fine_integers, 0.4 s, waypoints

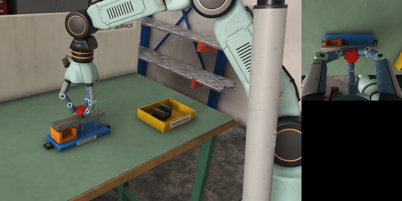R 450 279 96, -1 0 -100, -45 -89 0, 35, tips 0 -25 146, 22 12 146, -23 12 147. Base. Camera -306 719 536, 66 -63 -42, -65 -75 11
45036,27866,9623,30532,-7313,-113,3463,0,-2490,14624,2188,1234,14563,-2313,1173,14661,0,0,0

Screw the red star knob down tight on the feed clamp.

45027,27851,9625,30532,-7313,-113,5426,0,-3564,14624,2988,1734,14663,-3091,1779,14656,-2,4,1
